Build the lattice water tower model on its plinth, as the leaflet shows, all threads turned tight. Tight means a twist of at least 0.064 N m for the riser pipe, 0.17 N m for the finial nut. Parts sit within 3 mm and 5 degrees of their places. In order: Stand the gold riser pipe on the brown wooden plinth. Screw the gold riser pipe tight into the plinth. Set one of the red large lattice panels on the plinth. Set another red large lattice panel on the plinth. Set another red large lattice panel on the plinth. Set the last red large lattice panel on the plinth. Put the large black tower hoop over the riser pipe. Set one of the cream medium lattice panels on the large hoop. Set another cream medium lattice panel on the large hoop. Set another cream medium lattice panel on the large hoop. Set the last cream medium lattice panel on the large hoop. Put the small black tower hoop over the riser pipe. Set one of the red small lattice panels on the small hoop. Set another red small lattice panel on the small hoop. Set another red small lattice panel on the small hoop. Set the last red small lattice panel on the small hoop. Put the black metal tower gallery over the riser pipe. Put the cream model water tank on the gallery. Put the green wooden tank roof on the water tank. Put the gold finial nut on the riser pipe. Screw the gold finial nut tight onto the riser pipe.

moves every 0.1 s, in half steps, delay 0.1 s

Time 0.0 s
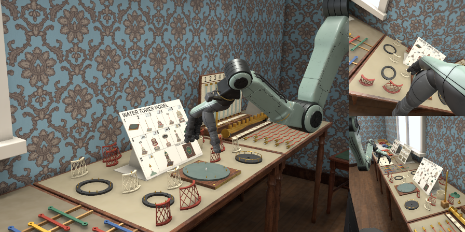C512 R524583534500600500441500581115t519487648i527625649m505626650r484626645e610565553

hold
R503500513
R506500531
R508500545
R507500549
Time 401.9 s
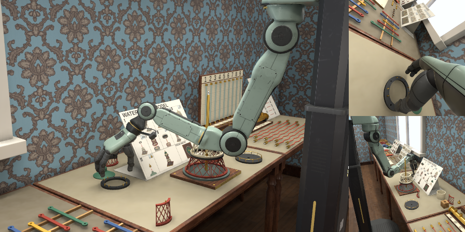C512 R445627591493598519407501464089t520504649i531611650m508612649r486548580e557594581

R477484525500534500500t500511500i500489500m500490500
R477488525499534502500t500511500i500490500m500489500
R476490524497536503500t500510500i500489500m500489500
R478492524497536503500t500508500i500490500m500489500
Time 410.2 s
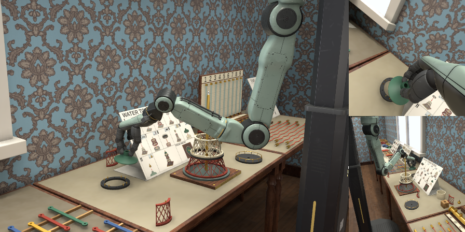C512 R457607589486599506415485551015t520538648i531573650m507572650r486552567e574585574

R500462500e503460500
R500460500e503460500
R500458500e500460500
R500460500e500460500
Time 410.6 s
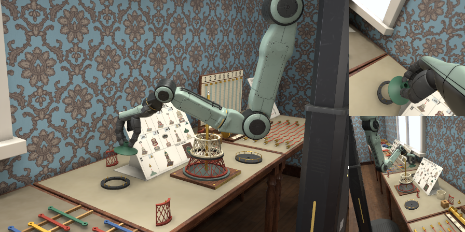C512 R457598589486599506415485551015t520538648i531573650m507572650r486552567e574575574

R500462500e503460500
R500458500e502460501
R500458500e500460500
R500458500e500460500
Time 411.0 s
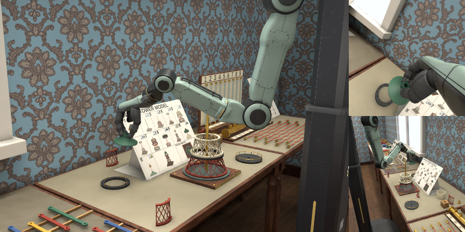C512 R457590589486599506415485551015t520538648i531573650m507572650r486552567e574566574

R500460500e503460500
R500460500e503460500
R500460500i498494498m501496499e503460500
R500464500e503460500
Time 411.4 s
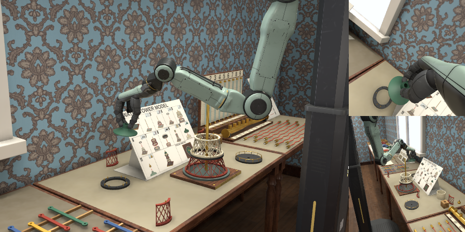C512 R457580589486599506415485551015t520538648i531573650m507572650r486552567e574557574

R500472500e506460499
R500482500e506474499
hold
hold
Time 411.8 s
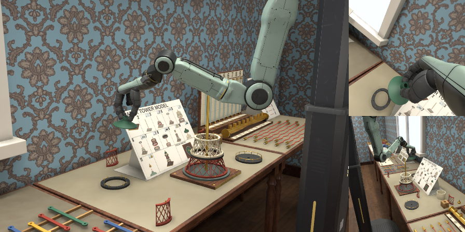C512 R457573589486599506415485551016t520538649i530573650m508572650r486552567e574549574

hold
hold
R511514496
R523530490500502500500
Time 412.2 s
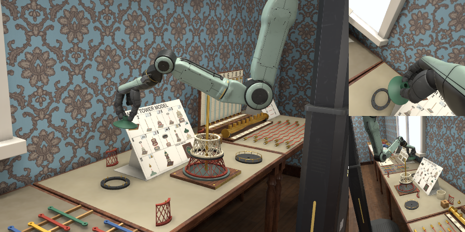C512 R457573589486599506415485551016t520538649i530573650m508572650r486552567e574549574

R534548486498506499500
R541562481498512499500
R549576478497520495500
R551582475496524492500t500510497i499493498
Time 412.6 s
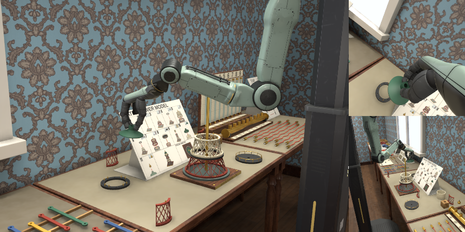C512 R464584586487599506418486556016t520538649i530573650m508572650r486552567e582550573

R551584475496526492500t500511497m500495498
R553584476496528492500t501513496i499492497
R554584474493528492500t501514496m499494497
R553584473493526492500
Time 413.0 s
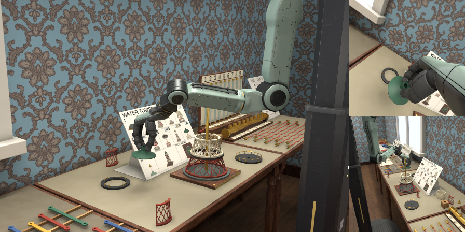C512 R474600581493600505428491569016t520538648i531573650m508572650r486552567e588551573

R551584475496522492500
R551580475497516495500
R546568478498510499500
R538556482
